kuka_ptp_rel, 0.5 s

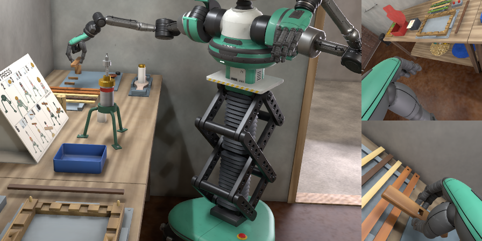R joints 138 118 -119 93 55 -66 27, 336 -707 959, 1 -1 -100, 68 -73 1, 21, tips 15 27 124, 24 64 125, 6 63 126, -10 41 57, -21 41 52. L joints 41 80 6 114 83 -98 22, 417 397 1198, 0 0 -100, -100 0 0, 96, tips 15 12 123, 21 -106 124, 4 -106 125, -13 -107 122, -28 -104 102. Torso joints 272. Base. Camera 1637 1009 1472, -73 -59 -35, -65 76 5

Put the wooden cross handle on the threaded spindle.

R: PTP_REL {A1 2.42, A2 -9.47, A3 -1.39, A4 16.24, A5 -1.40, A6 -14.32, A7 20.74}
R: GRIP(6.5)
R: SET_ring({ring_x 0.4, ring_y 1.7, ring_z -0.7})
R: SET_little({little_x -0.4, little_y 0.9, little_z -0.8})
L: PTP_REL {A1 -0.31, A2 -0.10, A3 0.28, A4 0.05, A5 -0.09, A6 -0.03, A7 -0.02}
